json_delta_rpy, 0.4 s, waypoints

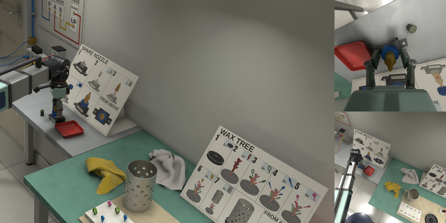R 650 232 45, 0 0 -100, 30 95 0, 55. Camera -167 -1031 922, 69 55 -47, 68 -71 17

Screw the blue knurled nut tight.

{"arm": {"position": {"x": -0.3, "y": 0.0, "z": 0.0}, "rotation": {"roll": -0.4, "pitch": 0.0, "yaw": 65.3}}}
